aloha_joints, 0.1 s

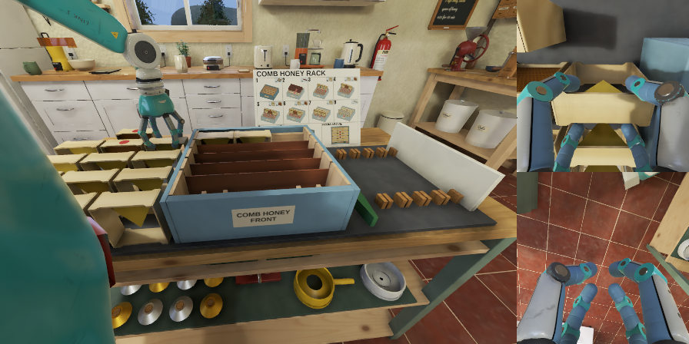R joints 53 100 -69 129 88 -68 21, 316 -424 213, 2 -2 -100, 92 38 1, 22, tips 0 -18 123, 18 0 123, 0 18 123, -18 0 123. L joints 14 98 -47 95 -83 56 9, 304 610 123, 0 0 -100, 99 11 0, 68, tips 0 40 124, 40 0 123, 0 -41 123, -41 0 123. Torso joints 526. Base. Head 46 34. Camera 137 63 358, 58 59 -56, 72 -70 0
[0.249, 1.719, -0.824, 1.660, -1.442, 0.977, 0.155, 0.54, 0.000, 0.040, 0.124, 0.040, 0.000, 0.123, 0.000, -0.041, 0.123, -0.041, 0.000, 0.123, 0.931, 1.750, -1.201, 2.255, 1.530, -1.195, 0.372, 0.18, 0.000, -0.018, 0.123, 0.018, 0.000, 0.123, 0.000, 0.018, 0.123, -0.018, 0.000, 0.123, 0.526, 0.000, 0.000, 0.000, 0.799, 0.599]

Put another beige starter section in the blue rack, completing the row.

[0.248, 1.720, -0.824, 1.660, -1.442, 0.977, 0.155, 0.50, 0.000, 0.036, 0.124, 0.036, 0.000, 0.123, 0.000, -0.037, 0.123, -0.037, 0.000, 0.123, 0.931, 1.750, -1.201, 2.255, 1.530, -1.195, 0.372, 0.17, 0.000, -0.018, 0.123, 0.019, 0.000, 0.123, 0.000, 0.018, 0.123, -0.018, 0.000, 0.124, 0.526, 0.000, 0.000, 0.000, 0.797, 0.599]
